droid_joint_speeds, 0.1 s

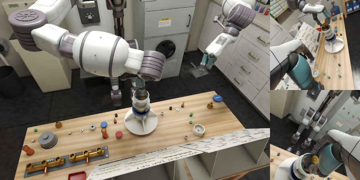R joints 93 24 -97 88 122 -93 -111, 557 6 289, 0 3 -100, -99 12 1, 32, tips 21 32 153, 34 84 155, 9 84 154. L joints 57 81 -54 116 101 -56 -31, 527 360 330, -1 0 -100, -53 85 0, 56, tips 21 -6 153, 21 -110 155, 9 -54 92. Torso joints 566. Camera 1079 -138 835, -68 15 -72, 23 97 -2

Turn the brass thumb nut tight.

[0.08, -0.16, -0.12, -0.05, -0.11, -0.29, -0.60, 0.82, 0.000, 0.010, 0.000, 0.000, -0.014, 0.000, 0.000, -0.012, -0.004, 0.00, 0.00, 0.00, 0.00, 0.00, 0.00, 0.00, 0.53, 0.000, 0.000, 0.000, 0.000, 0.000, 0.000, 0.000, 0.000, 0.000, 0.000]
